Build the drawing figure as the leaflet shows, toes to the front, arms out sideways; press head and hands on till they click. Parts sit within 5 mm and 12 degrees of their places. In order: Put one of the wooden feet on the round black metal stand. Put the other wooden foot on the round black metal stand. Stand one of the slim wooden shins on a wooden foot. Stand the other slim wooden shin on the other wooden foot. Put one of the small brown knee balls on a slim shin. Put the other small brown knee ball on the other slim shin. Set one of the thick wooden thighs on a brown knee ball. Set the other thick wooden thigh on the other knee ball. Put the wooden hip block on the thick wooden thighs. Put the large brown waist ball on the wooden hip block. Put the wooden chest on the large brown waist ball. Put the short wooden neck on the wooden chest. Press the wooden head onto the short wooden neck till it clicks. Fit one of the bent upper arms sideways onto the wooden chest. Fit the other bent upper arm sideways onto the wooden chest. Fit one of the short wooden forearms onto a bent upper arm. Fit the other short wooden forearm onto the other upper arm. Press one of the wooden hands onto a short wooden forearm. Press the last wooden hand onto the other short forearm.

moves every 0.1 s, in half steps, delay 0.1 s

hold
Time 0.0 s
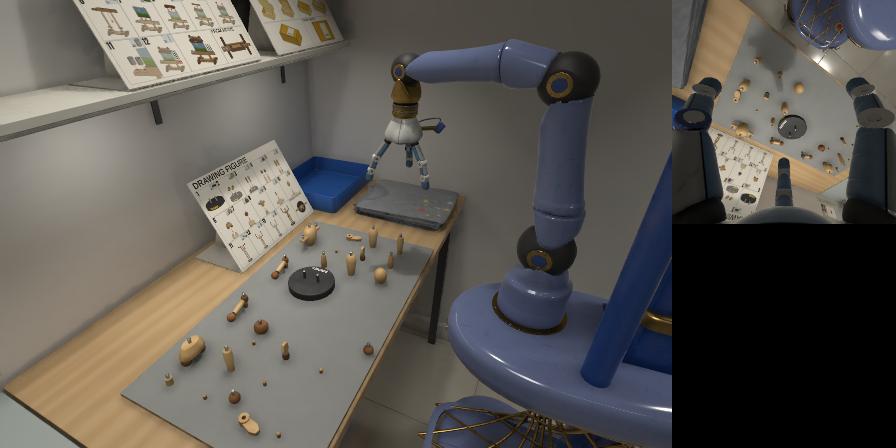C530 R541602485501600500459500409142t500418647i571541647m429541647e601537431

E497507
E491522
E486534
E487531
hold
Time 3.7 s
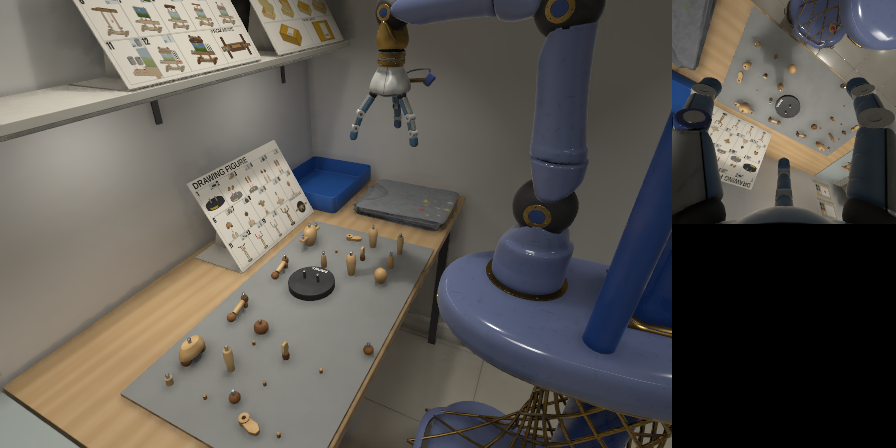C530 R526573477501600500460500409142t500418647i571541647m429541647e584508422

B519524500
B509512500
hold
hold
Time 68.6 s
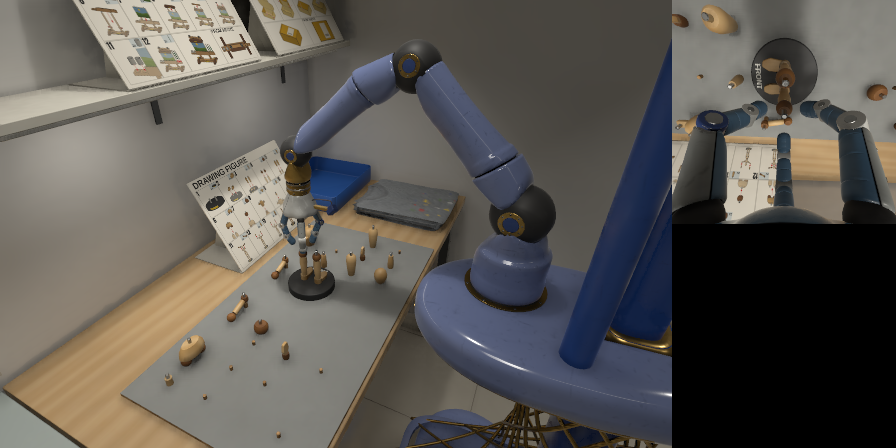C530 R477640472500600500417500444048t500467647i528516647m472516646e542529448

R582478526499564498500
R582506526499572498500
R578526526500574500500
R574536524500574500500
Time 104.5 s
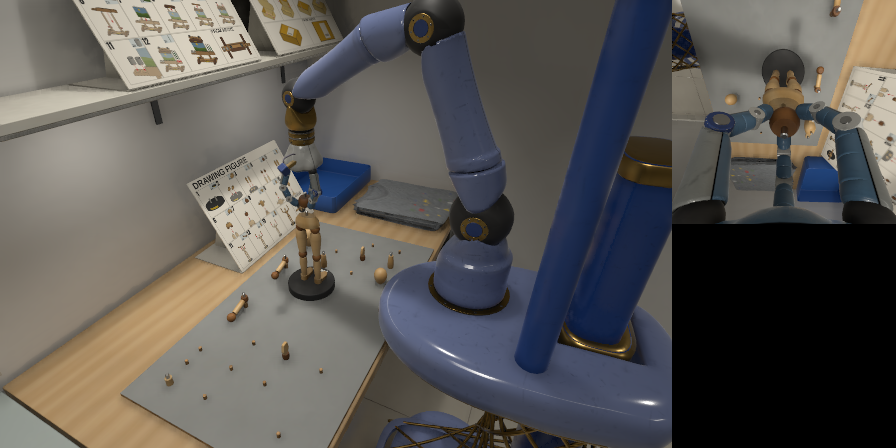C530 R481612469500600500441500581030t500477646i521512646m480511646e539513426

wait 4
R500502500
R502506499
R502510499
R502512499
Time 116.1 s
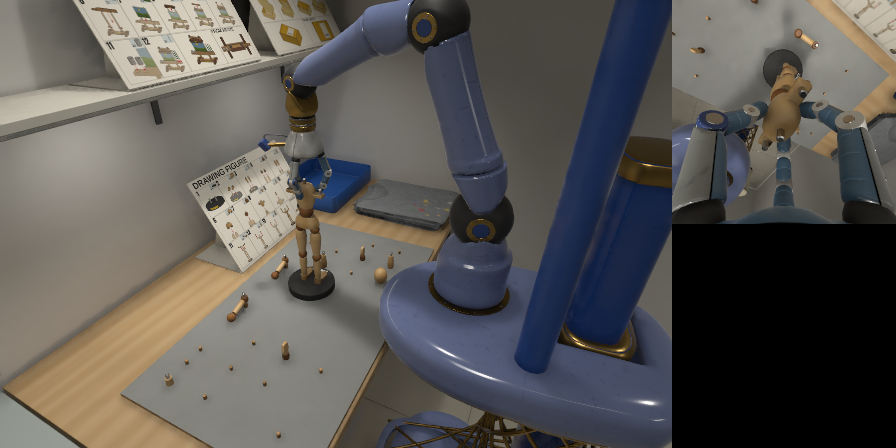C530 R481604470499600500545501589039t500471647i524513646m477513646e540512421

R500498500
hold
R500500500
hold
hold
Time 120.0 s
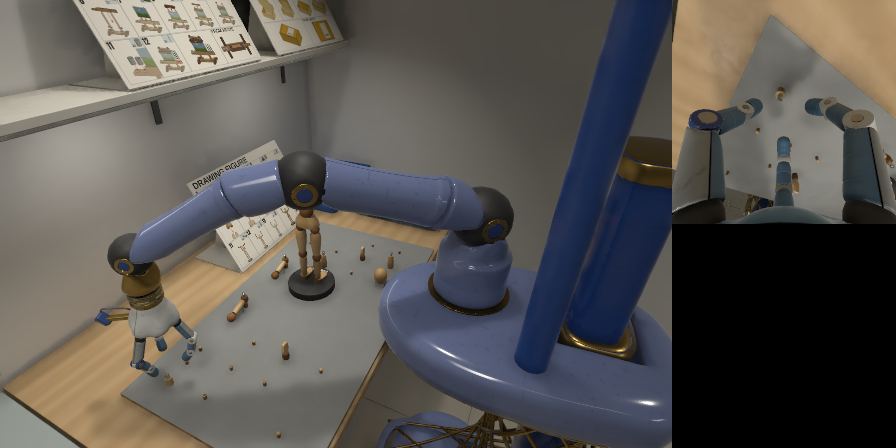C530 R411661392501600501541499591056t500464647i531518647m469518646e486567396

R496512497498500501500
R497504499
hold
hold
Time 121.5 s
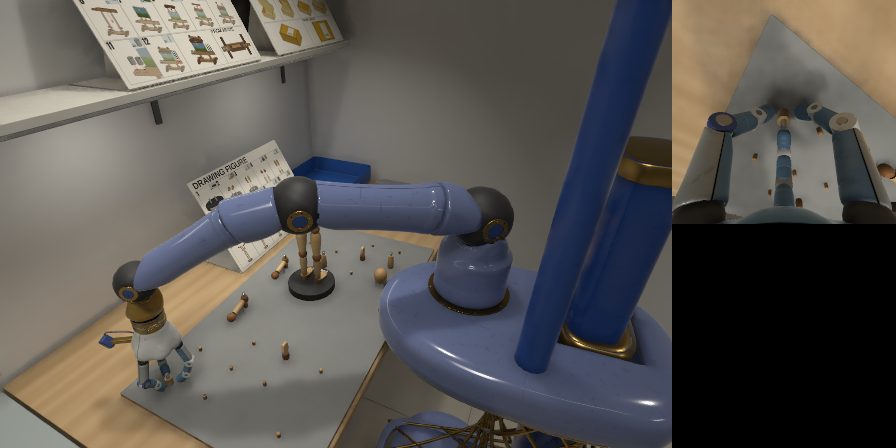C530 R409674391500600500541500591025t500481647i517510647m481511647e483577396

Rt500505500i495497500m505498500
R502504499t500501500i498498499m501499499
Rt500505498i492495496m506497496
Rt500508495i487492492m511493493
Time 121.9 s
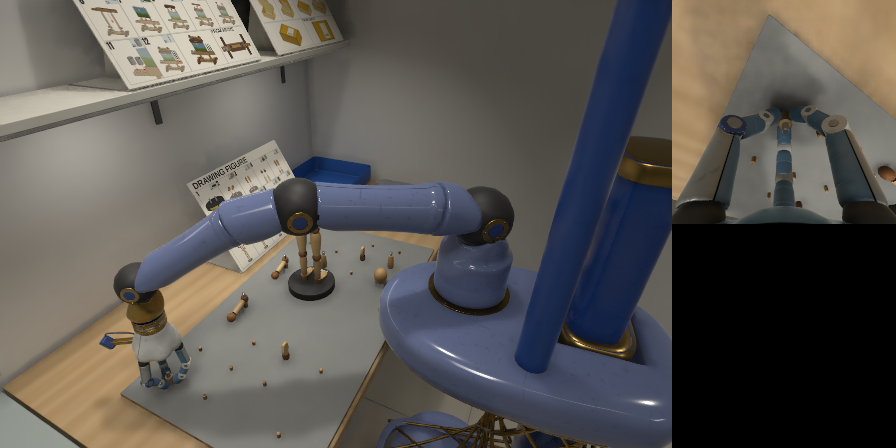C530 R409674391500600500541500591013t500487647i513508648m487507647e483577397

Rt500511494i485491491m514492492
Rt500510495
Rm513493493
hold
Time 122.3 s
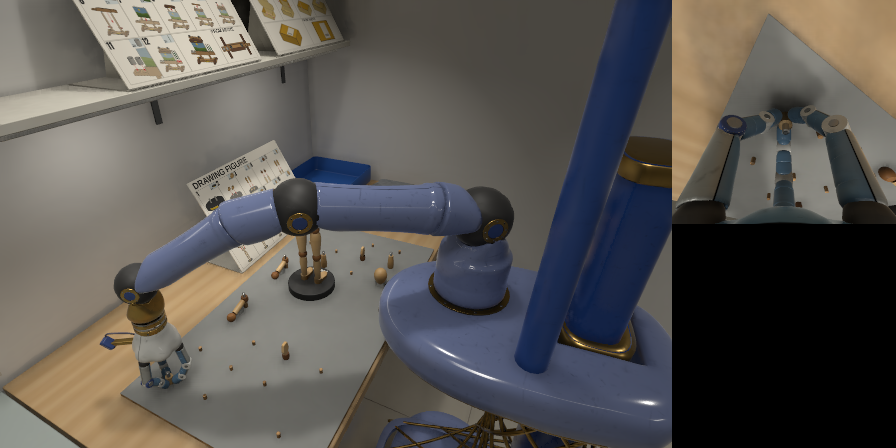C530 R409674391500600500541500591010t500489646i512507646m489506646e483577397

Ri486492492
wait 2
R502488499
R502470499
R505450504
R514438513
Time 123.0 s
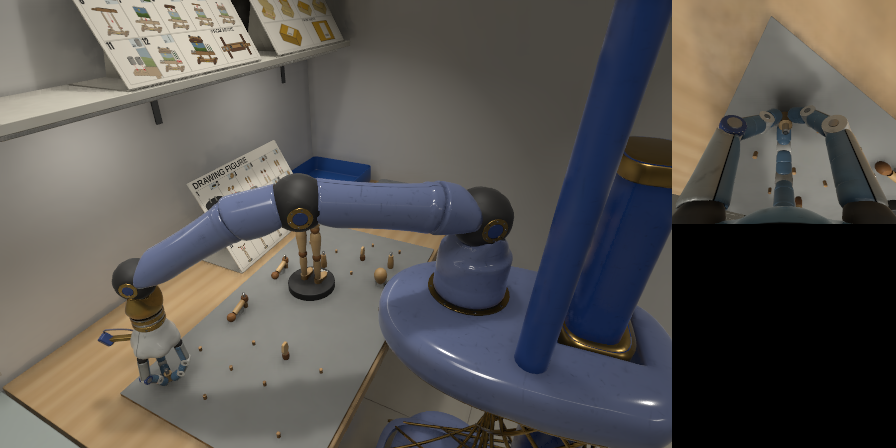C530 R409670391500600500541500591010t500489646i512507646m489507646e484575396

R529422532500496500500
R545410551500492500500
R556406563502490499500
R562408569501488497500
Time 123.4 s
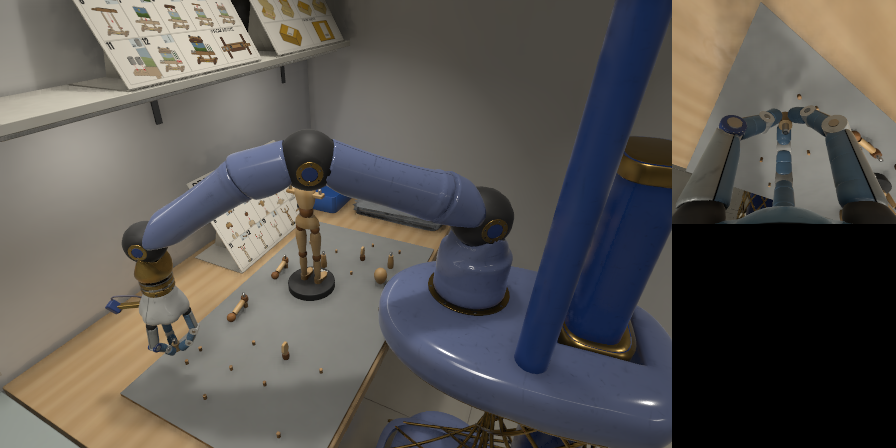C530 R416654399499600500537501593009t500489646i512507646m489507646e489558399

R562412569501486497500
R562412573501486497500i485493492m513494493
R564412572501484497500
R563412571501484497500
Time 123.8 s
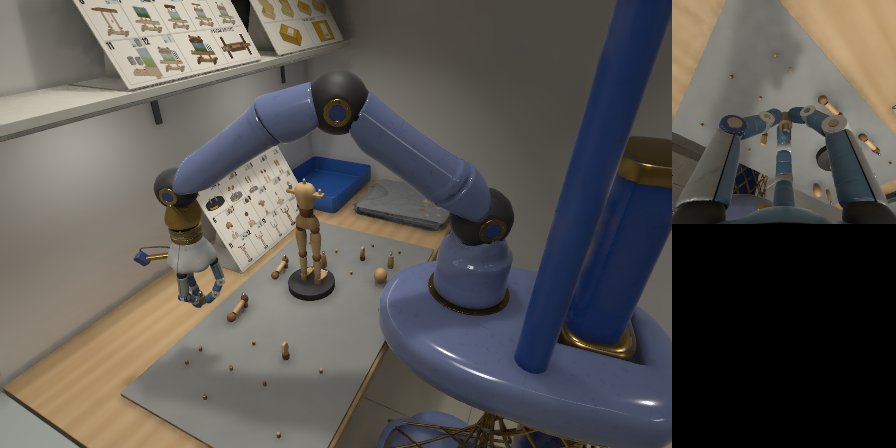C530 R430635413499600500528500596009t500489646i512507646m489507646e501537406

R563410571502484499500
R563410571501482497500
R564412572501482497500
R561412572501482497500
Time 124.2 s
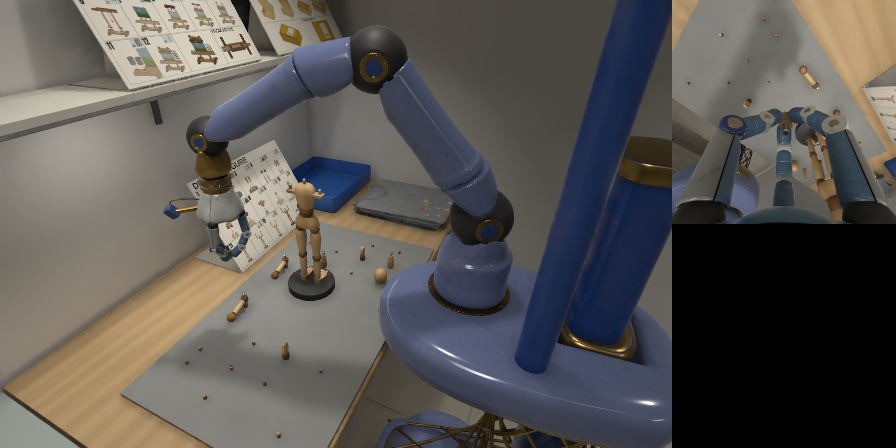C530 R443617427499600500516500599009t500489646i512507646m489507646e515524412

R563412571501482497500
R564412572501484497500
R565414574501484497500
R566416576499484498500
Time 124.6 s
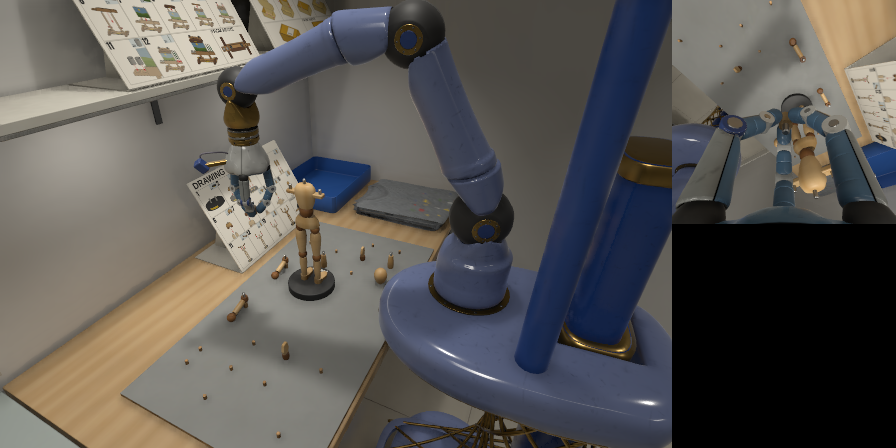C530 R456599442499600500504500600009t500489646i512507646m489507646e530515416

R570428580500486500500
R573444586502488499500
R577472588501488497500
R572498584501490497500
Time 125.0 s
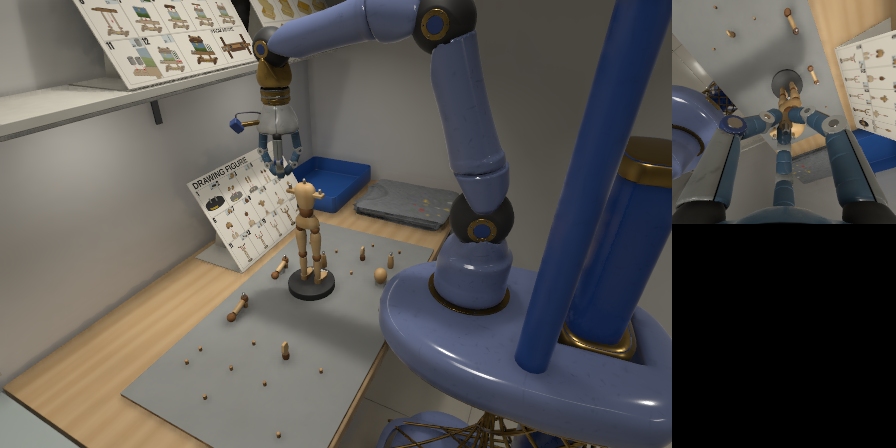C530 R471585459498600500493500600009t500489646i512507646m489507646e541511419

R550520559
R525528530502498499500
R510524510
R503512505
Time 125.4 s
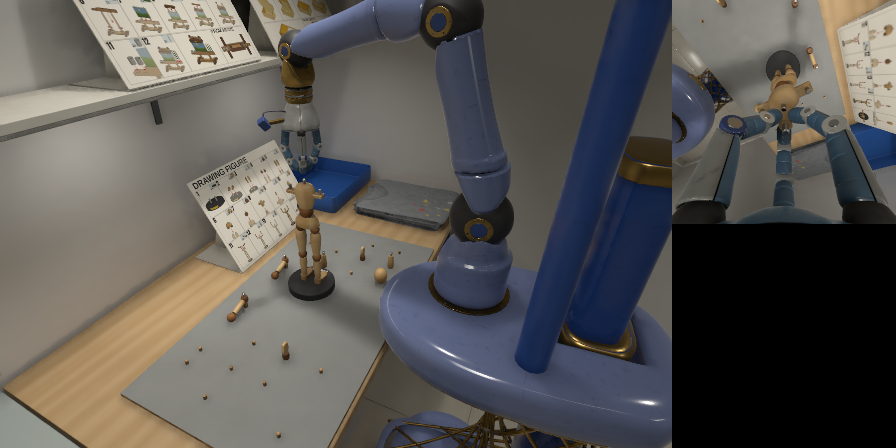C530 R480589469499600500489500599009t500489646i512507646m489507646e545510421

hold
hold
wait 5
R502502499
R501508497
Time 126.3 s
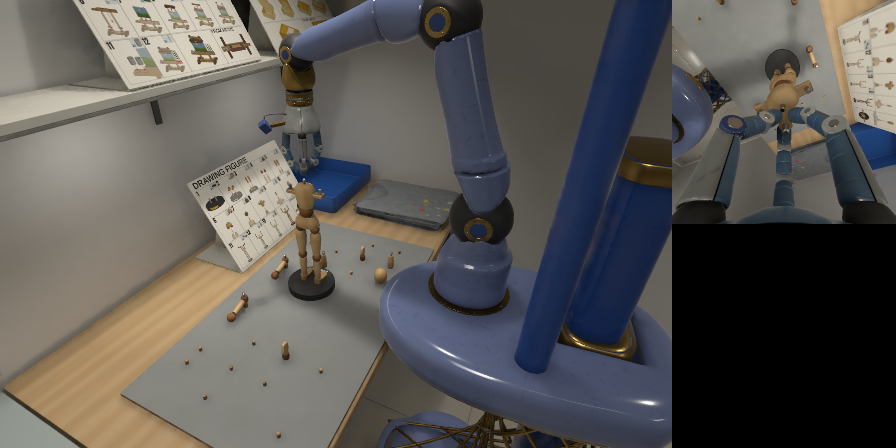C530 R481590469499600500490500599009t500489646i512507646m489507646e544511421

R501510497i485494492m513495494
R500510496
R501510497
R502510499
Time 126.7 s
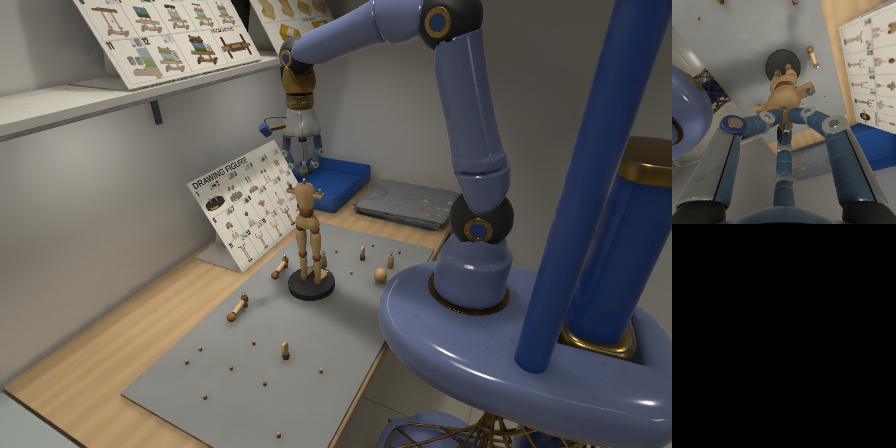C530 R481592469499600500490500599010t500490646i512508646m488507646e544510421

R500508500m514493492
R500506500
R500506500
R500508500
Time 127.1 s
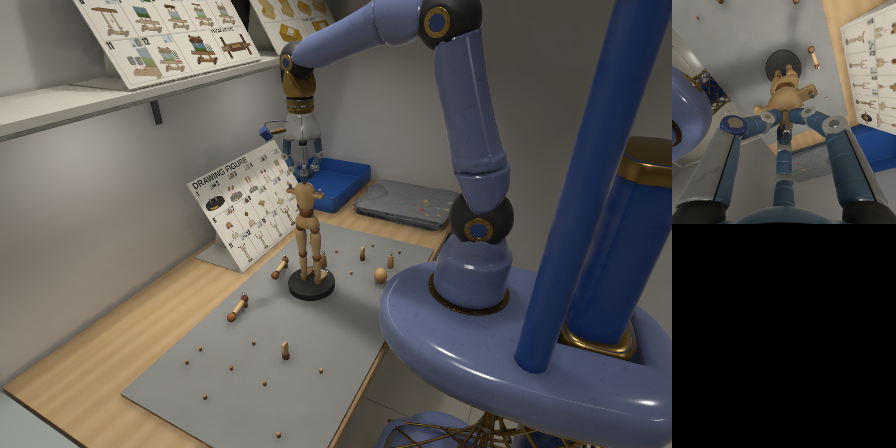C530 R481594469499600500490500599010t500490646i511508646m488507646e544511421

R500510500
R500512500
R500510500
R500510500
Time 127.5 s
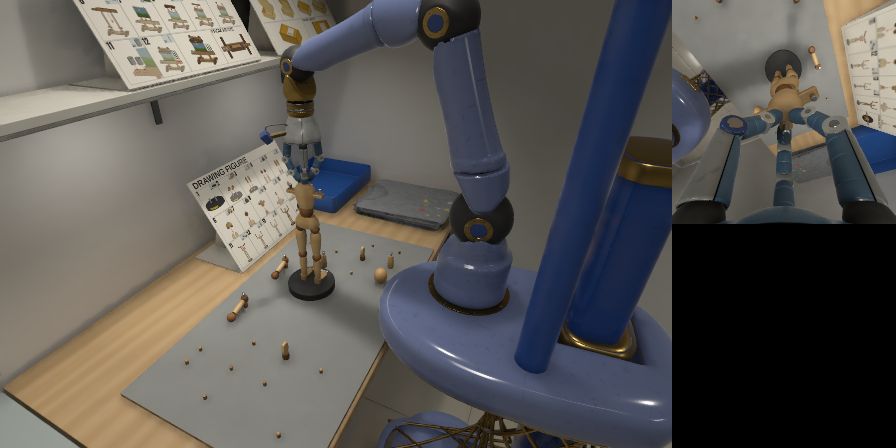C530 R481596469499600500490500599010t500490646i511508646m488507646e544511421

hold
R500500500t499509495m513495493
hold
hold
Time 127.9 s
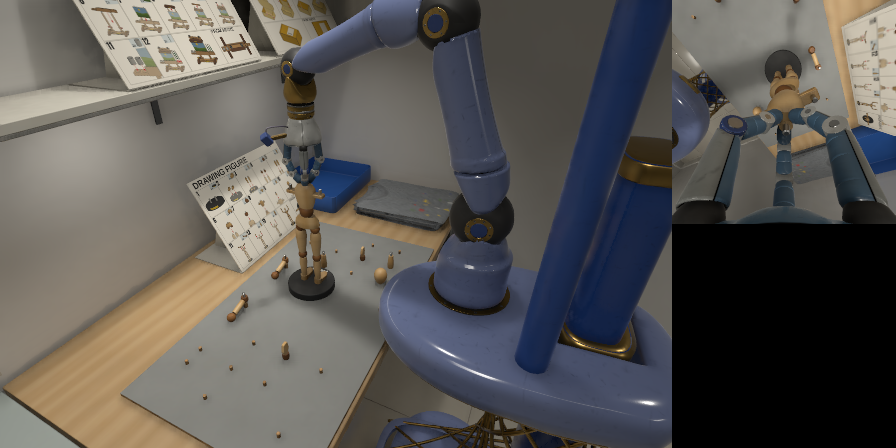C530 R481597468499600500490500599009t500490646i511508646m488507646e544511421

hold
R500500500
hold
Rt499507496i489494494m511496494
Rt500503499i496498498m504498498
R500498500t500499500i501500500m499500500
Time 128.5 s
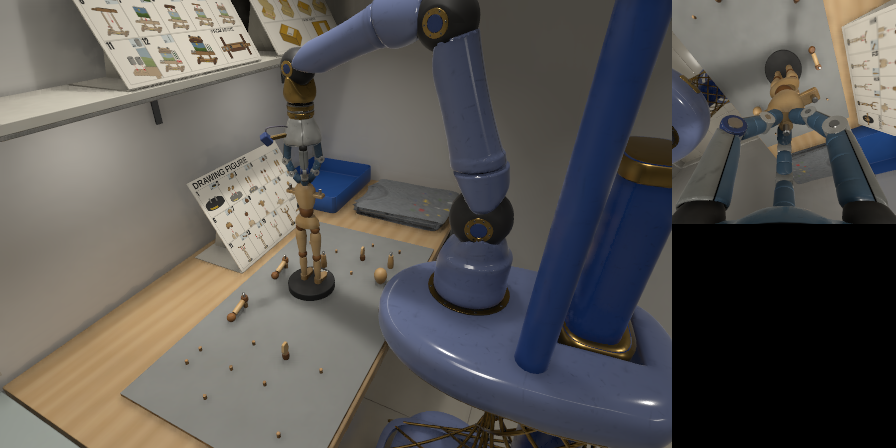C530 R481597468499600500490500599010t500490645i512508646m488508646e543511421

R500496500t500499500i501501500m499500500
R500496500t500498500i501501500m499501500
R500496500t500498500i501501500m498501500
R500494500t500494500i504502500m496503500
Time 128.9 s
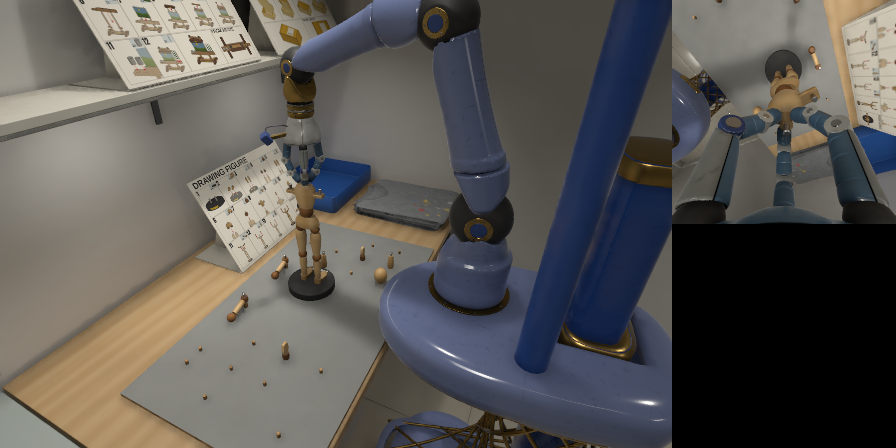C530 R481596468499600500490500599014t500487646i514510647m486508647e544511421

R500486500t500488500i509504500m491505500
R500476500t500484501i513506500m487507500
R503460501t500482501i516508500m485508500
R504444500i511506500
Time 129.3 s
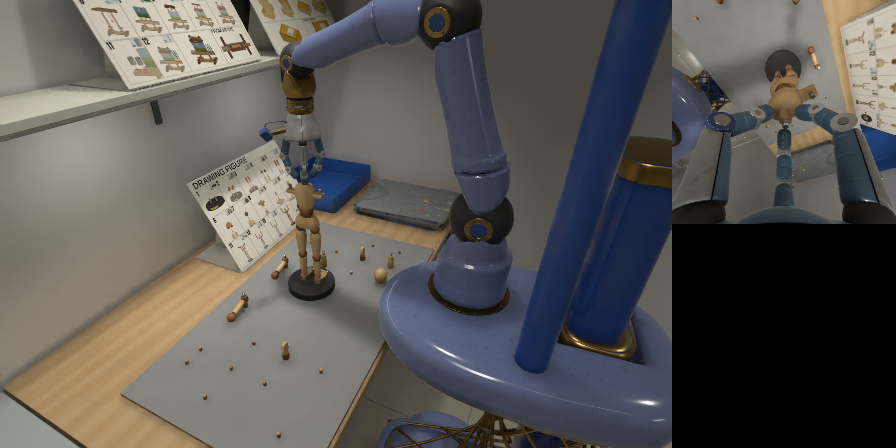C530 R481593468499600500490500599034t500476646i521513647m478513646e544511421

R523432501t500493500i506503500
R547434502
R568486504
R574550503
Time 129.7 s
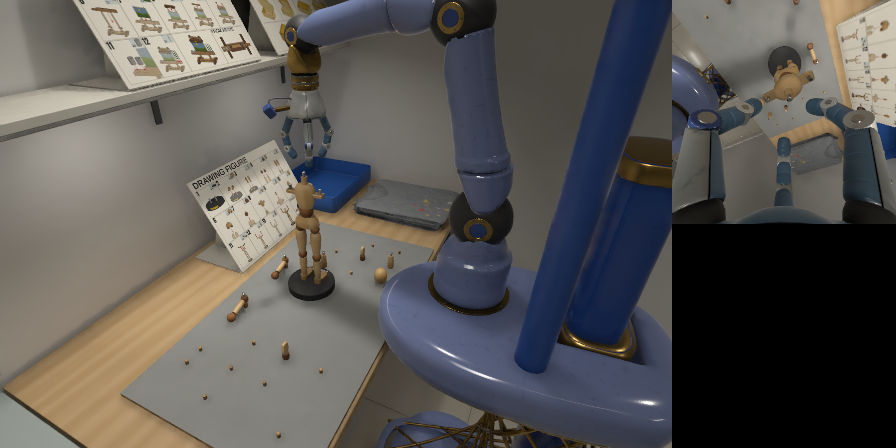C530 R485580469499600501490499599058t500463647i532519647m468519647e550509419

R570592503
R565602504
R561606504
R558606503
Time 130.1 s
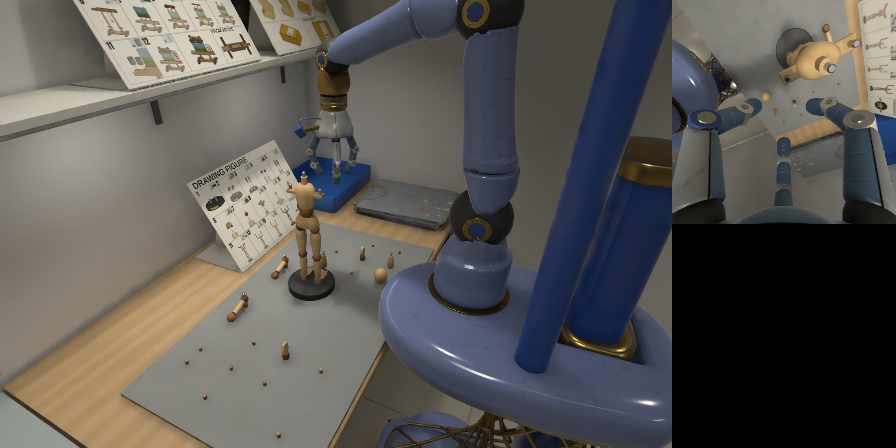C530 R502598469499600500490500599058t500463647i532519647m468519647e558508417

R558606503
R558606503
R558606503
R558606503
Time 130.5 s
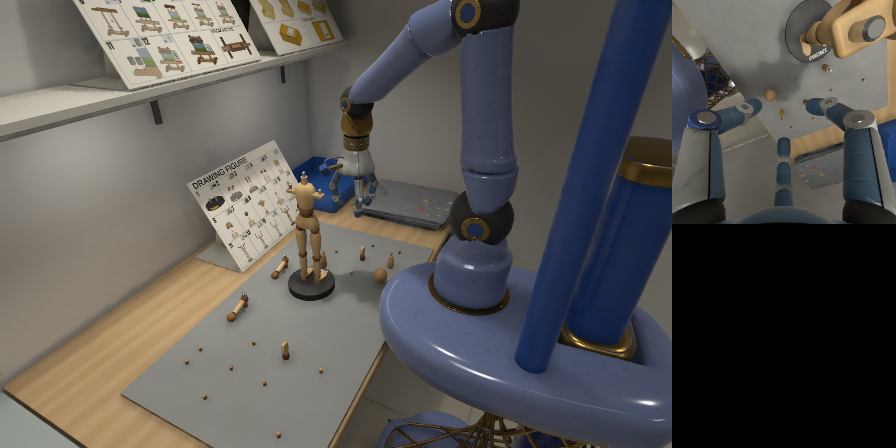C530 R513618470499600500489500599058t500463647i532519647m468519647e556508419

R555608505502500499500
R552608504
R542608502
R532604501
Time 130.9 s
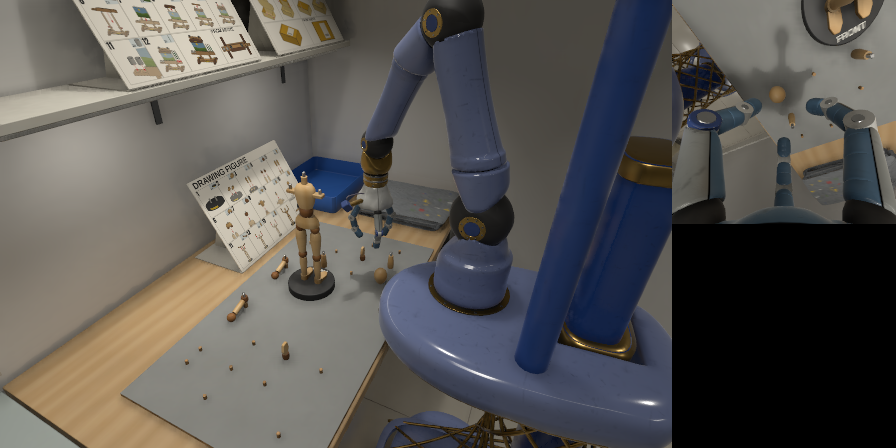C530 R524641470499600500489500599058t500463647i532519647m468519647e545512429

R519582501
R507554501500500500500
R502528499
R500514500
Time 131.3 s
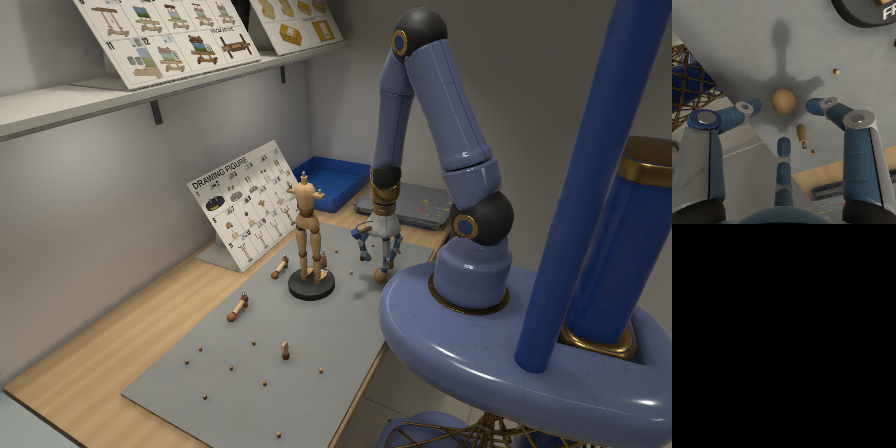C530 R529660470500600500489500599058t500463647i532519647m467519647e537520445

hold
hold
hold
hold
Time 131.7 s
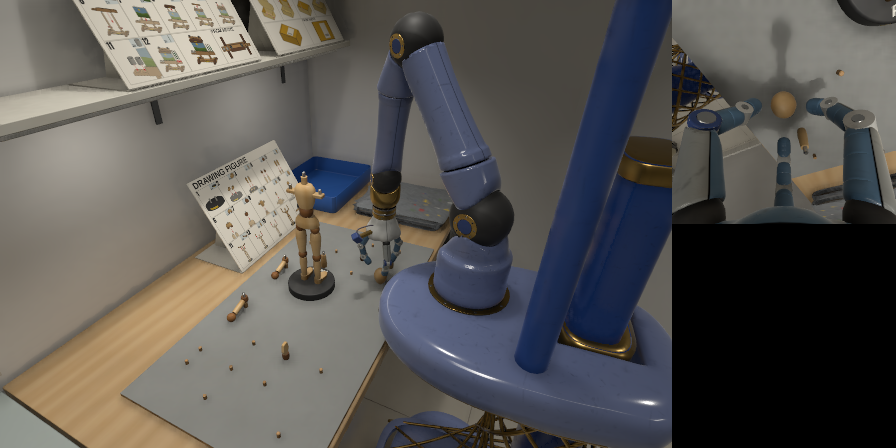C530 R529661470500600500489500599058t500463647i532519647m467519647e537521446

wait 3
R499516498t500506500i495497500m504498500
R499534498t500511500i491494500m509495500
R498540501t500513500i489494500m510494500
R498536501t500506500i491495500m510494500
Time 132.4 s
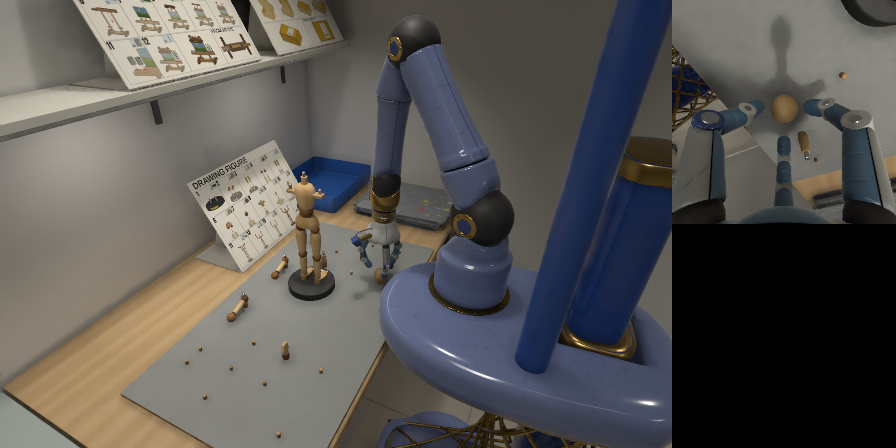C530 R529664470500600500489500599049t500469647i528516647m471517647e536523449

R499526498t500506500i495497500m504497500
R502516499t500501500i499499500m504498500
R502508499t500506498i493496497m506497498
Rt500511495i486492493m513493494
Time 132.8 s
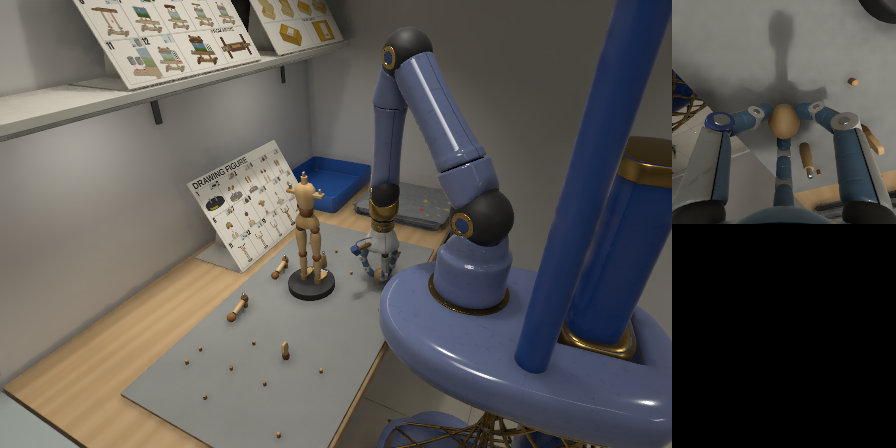C530 R529670470500600500489500599032t500476647i521512647m479512647e535527455

Rt500514493i482490490m516491491
Rt500513494i484491491m515492492
Rt500509496i488493494m510494495
hold
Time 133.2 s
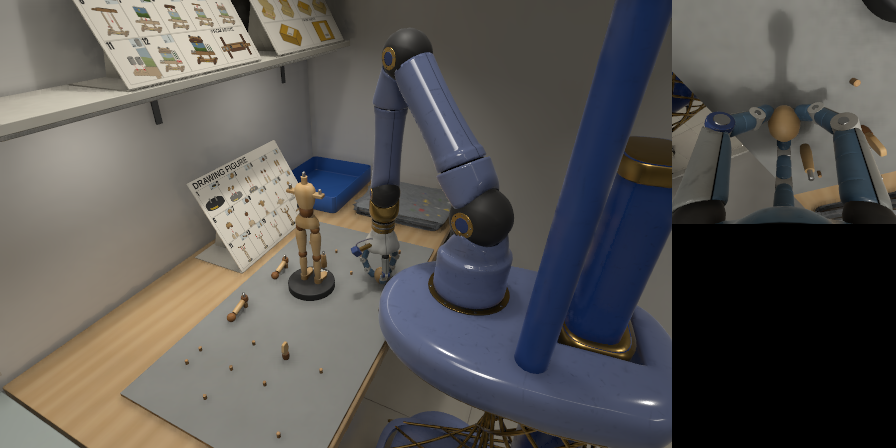C530 R529670470500600500489500599028t500478646i519511646m481511646e535528456

R500496500m511494495
R500484500
R500468500
R500448500
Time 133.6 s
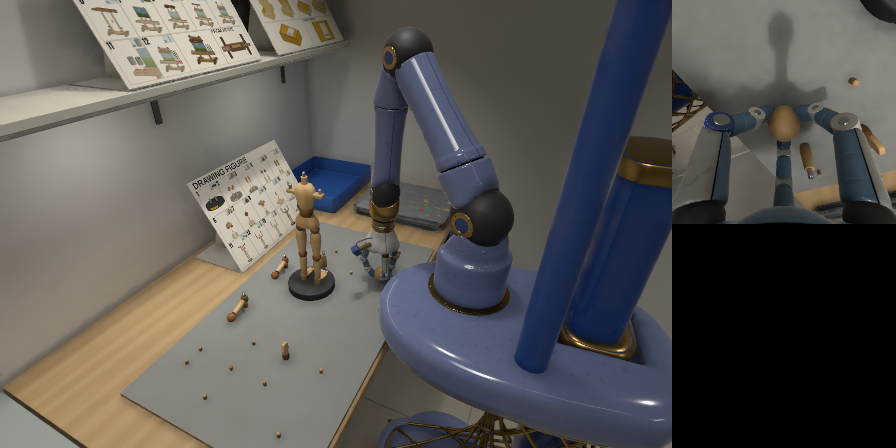C530 R529669470500600500489500599028t500478646i519511646m480511646e535527454

R496430500
R484404500t500510496i488491494m512494494
R470384498t500511495i486490493m514492493
R455374497t500513495i484489492m516491492
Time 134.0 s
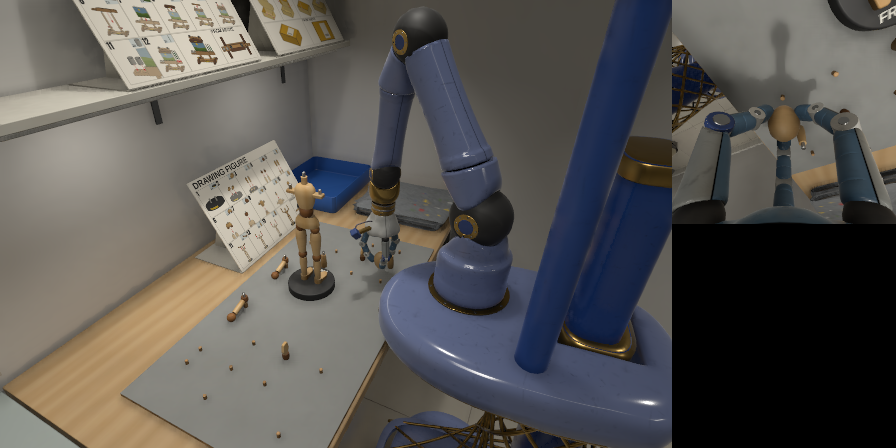C530 R528655470499600500489500599028t500478646i519511646m480511646e538517439

R447376499t500514494i483489491m516491492
R444378501
R440378498
R437378497
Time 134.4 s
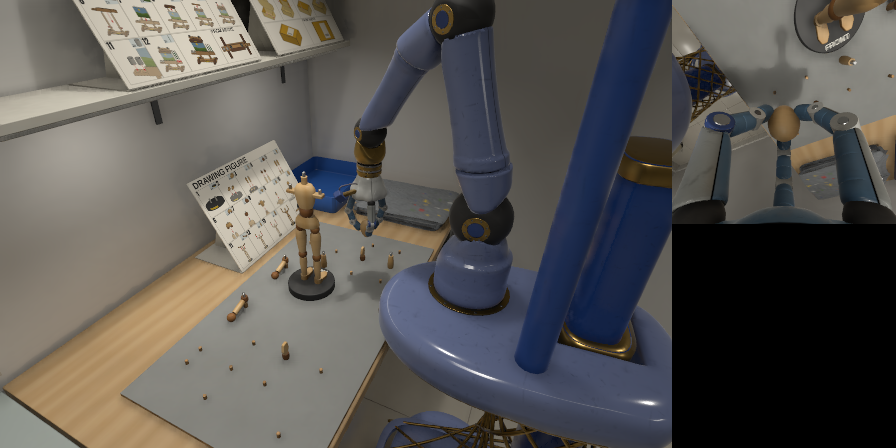C530 R516626470499600500489500599028t500478646i519511646m481511645e554508420

R436380498
R436380500
R437380497
R436380498
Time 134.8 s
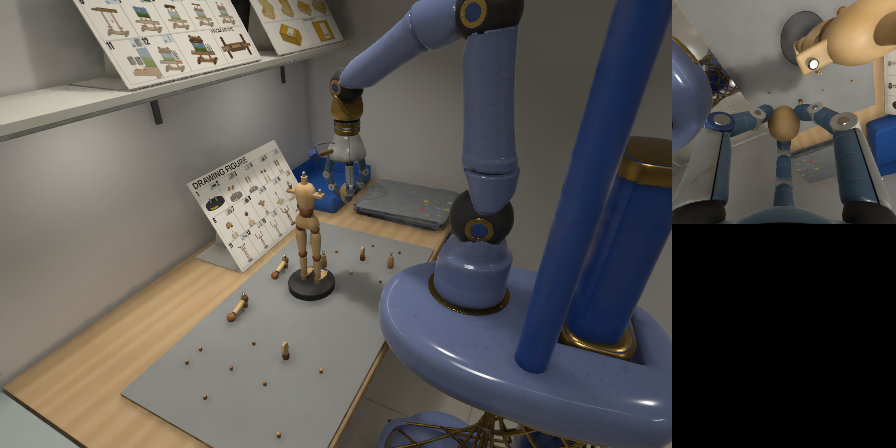C530 R504603469500600500489500599028t500478646i519511646m481511645e558508417

R430386497
R417410497
R410440498
R431486498
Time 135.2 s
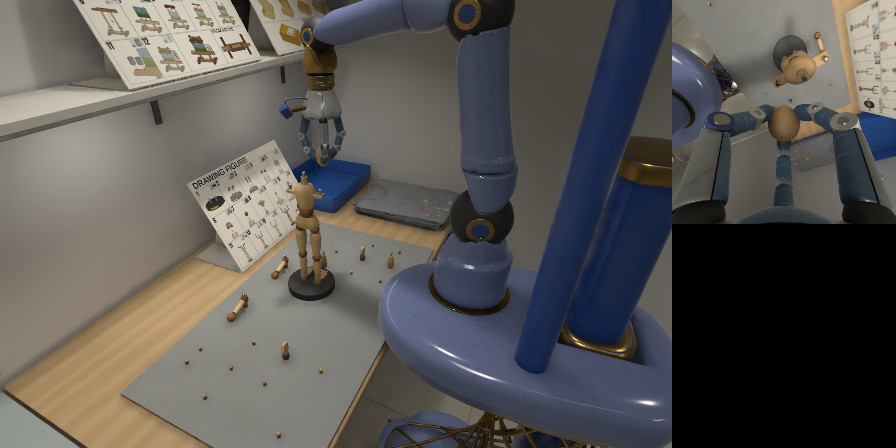C530 R488579469500600500490500599028t500478646i519511646m481511645e549509419

R463522499
R487526500
R496514500t500512495i485490492m514492493
Rt500511495i487491493m513493494
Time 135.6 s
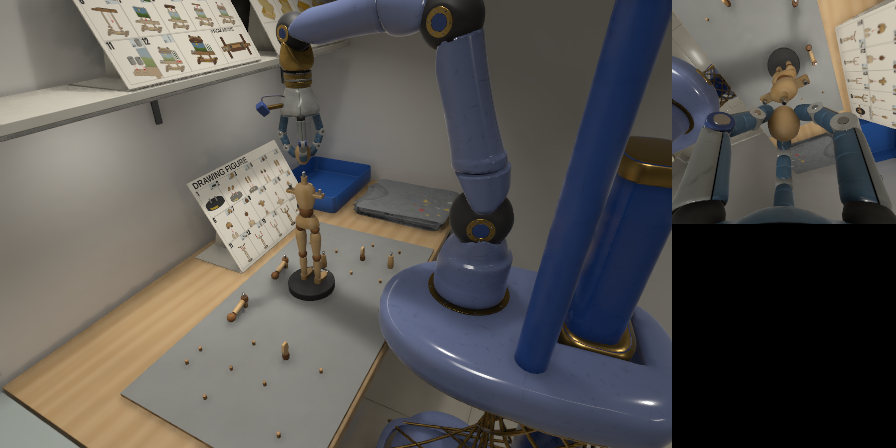C530 R480581469500600500490500599028t500478646i519511646m481511645e545510420

Rt500509496i489493494m511494495
R500500500
hold
Ri488492495
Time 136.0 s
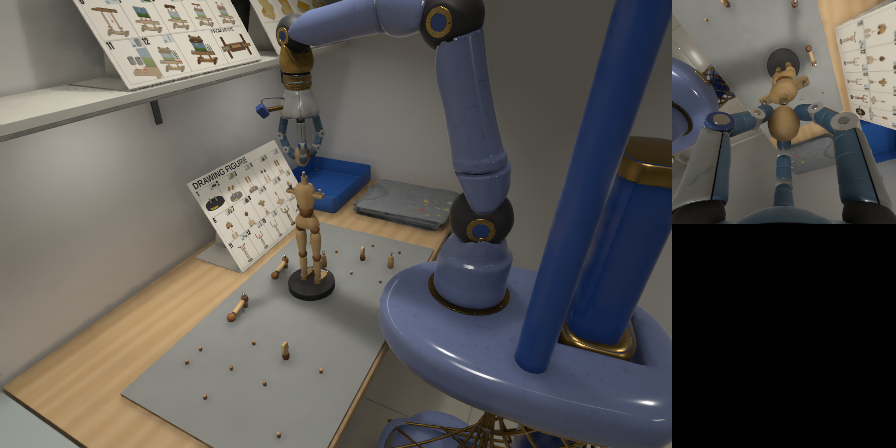C530 R480582469500600500490500599028t500478646i519511646m481511645e545510420

hold
hold
R498502501
R498506501
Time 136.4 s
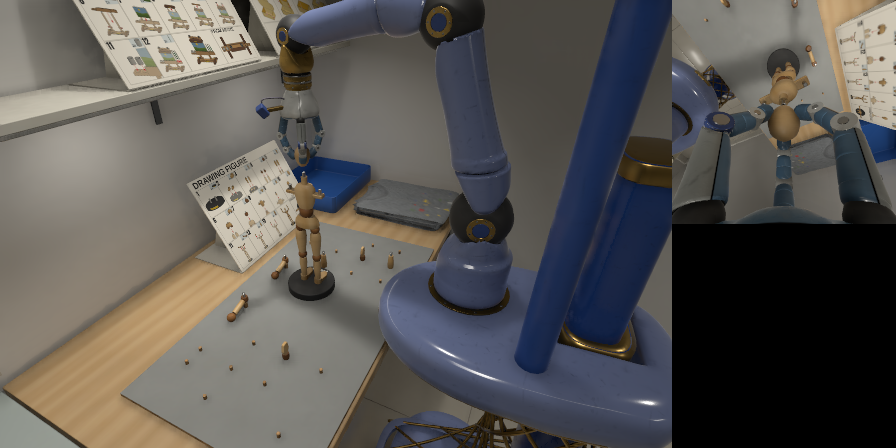C530 R480582469500600500490500599028t500478646i519511646m481511645e545510420

R500510500
R502512499
R500512500
R499510498
